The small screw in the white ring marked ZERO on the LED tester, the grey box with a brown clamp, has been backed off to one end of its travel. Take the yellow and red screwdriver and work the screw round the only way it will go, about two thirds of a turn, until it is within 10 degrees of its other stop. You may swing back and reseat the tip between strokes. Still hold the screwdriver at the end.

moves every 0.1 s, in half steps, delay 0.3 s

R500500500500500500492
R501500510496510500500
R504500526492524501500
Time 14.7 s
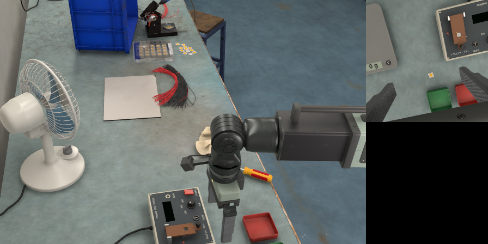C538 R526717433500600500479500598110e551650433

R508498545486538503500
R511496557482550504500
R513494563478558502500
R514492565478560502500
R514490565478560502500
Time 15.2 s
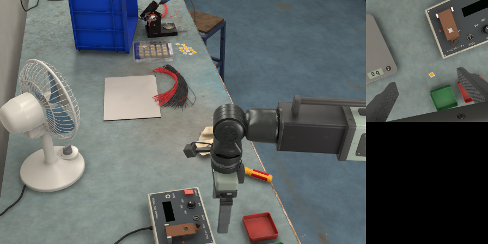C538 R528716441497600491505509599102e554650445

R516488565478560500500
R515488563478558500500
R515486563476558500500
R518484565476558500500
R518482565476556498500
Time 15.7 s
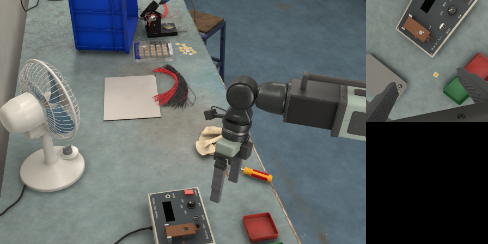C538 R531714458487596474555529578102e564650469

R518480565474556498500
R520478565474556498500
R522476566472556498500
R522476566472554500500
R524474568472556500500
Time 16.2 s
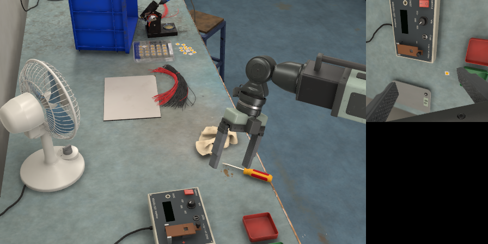C538 R536709475471588462586541531102e577650489

R528472566470554499500
R530470568468554499500
R530468570466554501500
R532466570466552501500
R534466569466550501500
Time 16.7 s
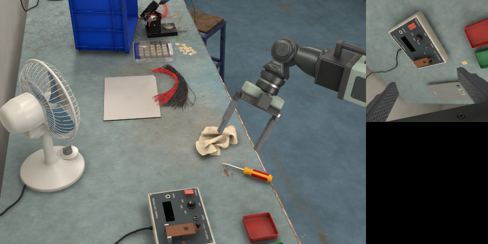C538 R542702493452577459588540474102e594650506

R538464571464552503500
R540462571462552503500
R544460571462550505500
R546458572460548505500
R543462563464542507500
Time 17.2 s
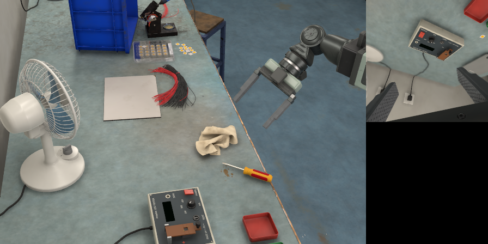C538 R551692512432563463563524426102e613650518

R539468553470534507500
R525480532480522504500
R511490515
hold
hold
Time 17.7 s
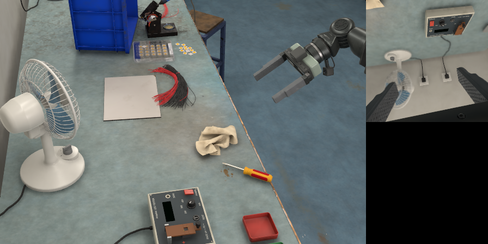C538 R562683527418550472533500405102e629650525

hold
R500502500
R500508500e500508498
R500516500e500518498
R500526500e500528498
R500534500e500536498
R500542500e500540498
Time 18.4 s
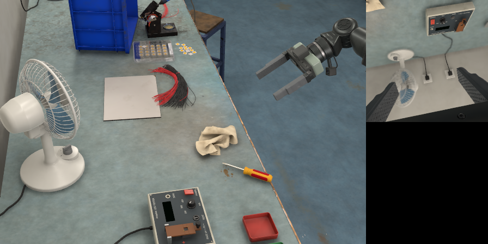C538 R562685528418550472532500405102e630651525

R500550500e498544498
R500556500e496546496
R500558500e496546498
R500552500e498546498
R500550500e500546498
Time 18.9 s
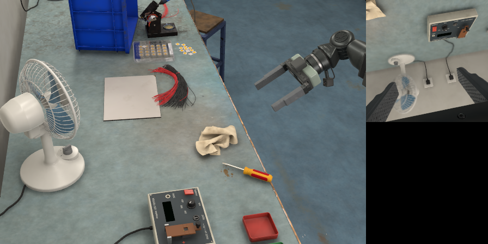C538 R562696528419551472532500405102e630662525

R500548500e500544498
R500552500e500546498
R500550500e500544498
R500550500e500546498
R500550500e500544498
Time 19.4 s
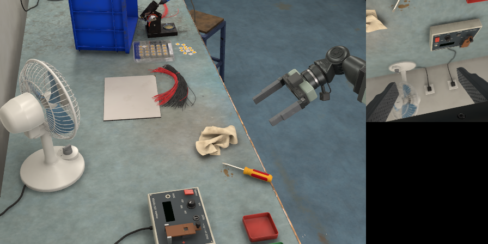C538 R562709528419552472532500405102e629674525

R500550500e500544498
R500550500e500544498
R500550500e500546498
R500550500e500546498
R500550500e500546498
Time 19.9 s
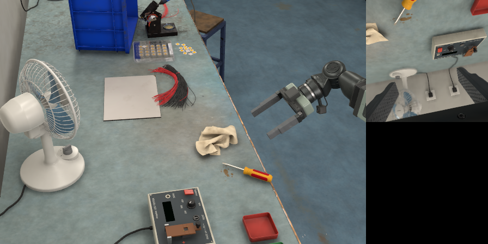C538 R562722528419552472532500405102e629687525

R500550500e500544498
R500550500e500544498
R500550500e500546498
R500550500e500546498
R500552500e500546498
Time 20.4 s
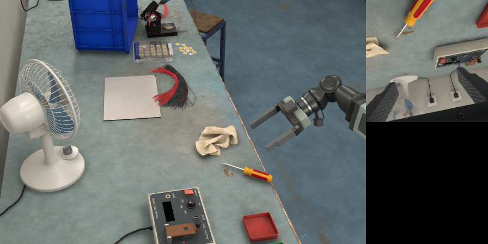C538 R562734528419552472532500405102e629700525

R500552500e500546498
R500548500e500544498
R500550500e500546498
R500548500e500544498
R500542500e502546500
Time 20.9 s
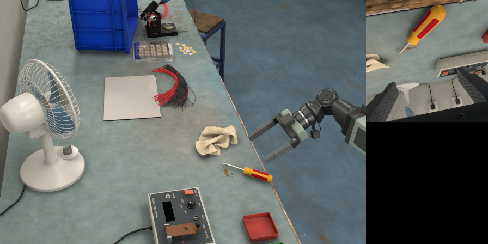C538 R562747528419551472532500405102e629712525

R500534500e504542500
R500522500e502526500
R500512500e502514500
hold
hold
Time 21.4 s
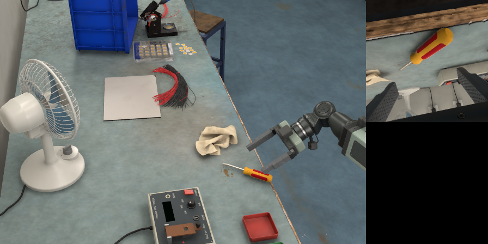C538 R562756528418550472532500405102e630723525

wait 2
R493500489
R486500481500498500500
R489500485
R496498494500498500500
hold
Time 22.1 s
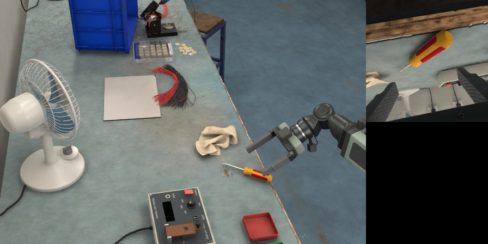C538 R561757526418550472532500405102e629723524

hold
R500500500
hold
R500504500
R500518500e500518500
R500536500e500534500
R500548500e498544500
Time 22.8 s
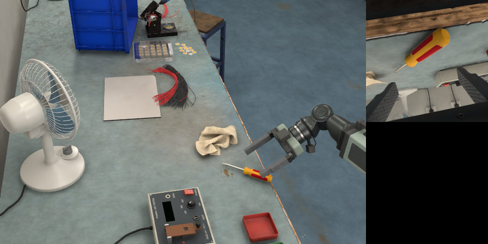C538 R560757525418550471533500406102e628723523

R500548500e500546500
R500540500e500544500
R500524500e500526502
Re500510500
hold
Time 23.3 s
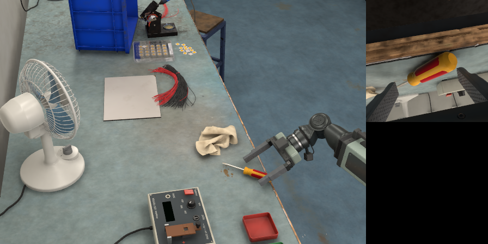C538 R560768525418550471533500406102e628734523

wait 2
R500500500500500500460
R500500500500500500460
R500500500500500500460
R500500500500500500460
R500500500500500500460
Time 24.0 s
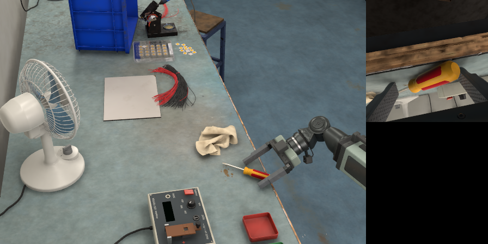C538 R560769525418550471533500406100e628735523

R500500500500500500460
R500500500500500500460
R498500500500500500490
R498500500500500502490
R498500500500500502490
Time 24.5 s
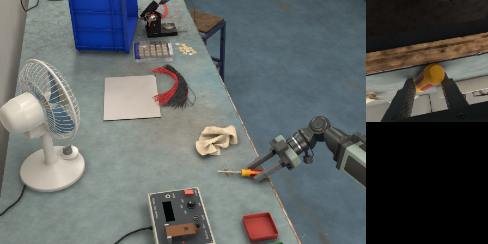C538 R560769525418550471533500406025e628735523

R500500500500500500490
R500498500500500500490
R500498500500500500475
hold
hold
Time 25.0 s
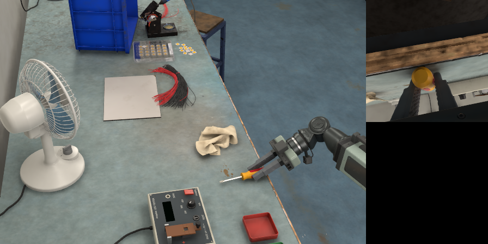C538 R560769525418550471533500406025e628736523

hold
hold
hold
hold
hold
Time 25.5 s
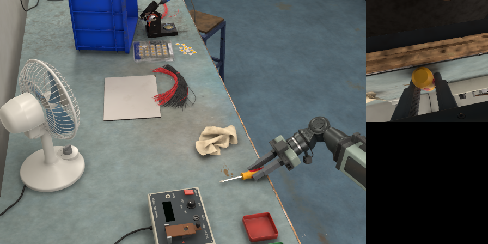C538 R560769525418550471533500406025e628736523

R500498500
R500492500e500490500
R500482500e500480500
R500470500e500468500
R500462500e500462500
R500454500e502458500
R500448500e502456502
R500442500e504454502
R500444500e504454502
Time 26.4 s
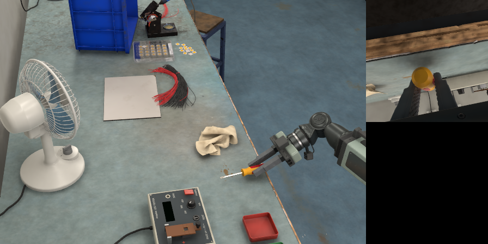C538 R560762525418550471533500406025e628728523

R500448500e502454502
R500450500e500454500
R500448500e502454500
R500448500e502456500
R500448500e502456500
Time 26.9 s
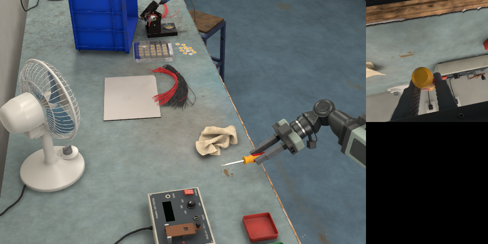C538 R560749525418548471533500406025e629715524

R500450500e500456500
R500450500e500456500
R500450500e500456500
R500450500e500454500
R500450500e500454500
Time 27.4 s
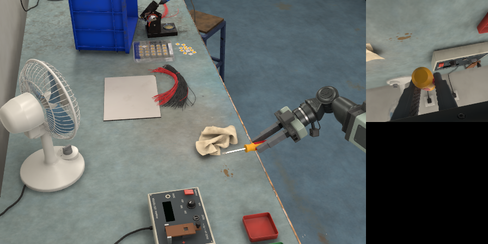C538 R560736525417548471533500406025e629703524

R500448500e502454500
R500450500e500454500
R500450500e500454500
R500448500e502454500
R500448500e502456500
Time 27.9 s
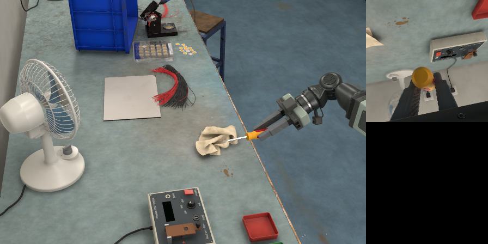C538 R560724525418548471533500406025e629690524

R500450500e500454500
R500450500e500454500
R500454500e500456500
R500460500e498454498
R500470500e498464498
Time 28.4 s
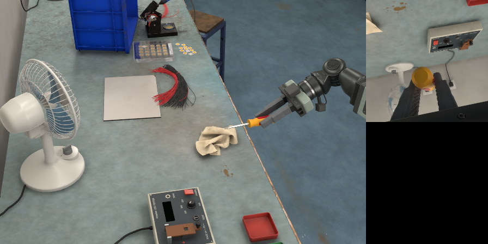C538 R560711525418549471533500406025e629678524

R500480500e498480500
hold
hold
hold
R485512493514494497500
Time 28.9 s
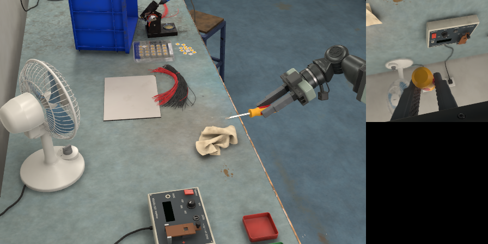C538 R560703525418550471533500406025e628670523

R469526487530486495500
R452540480544478492500
R444544477551474490500
R439546473553470489500
R441544473553470489500
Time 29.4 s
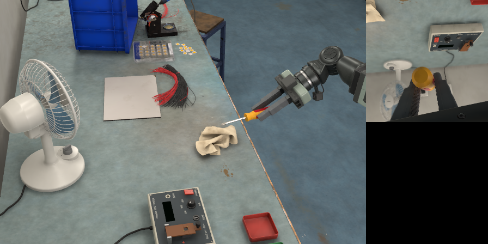C538 R554708522422557474542516411025e621670520

R440542475553468489500
R438538473553466489500
R438532473551466488500
R438528473549466488500
R436524473549466488500
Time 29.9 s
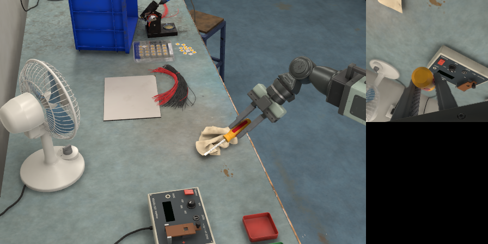C538 R538720515435574485567548444025e600670509

R433522472549464486500
R431518470549462486500
R431514470549462484500
R431510468547464484500
R431508466547462482500
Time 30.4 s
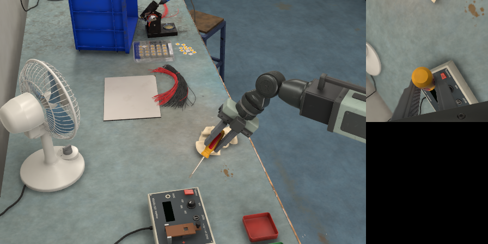C538 R520726507446584502584554493025e578670494

R433504466544462480500
R433502464544462478500
R438502461542462474500
R443500463538462473500
R455500468532468473500
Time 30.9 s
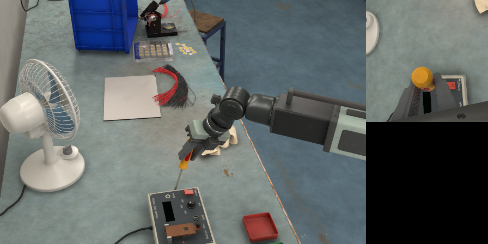C538 R502729498457587522585531543025e555670476

R468498477524476478500
R483498487513486489500
hold
hold
hold
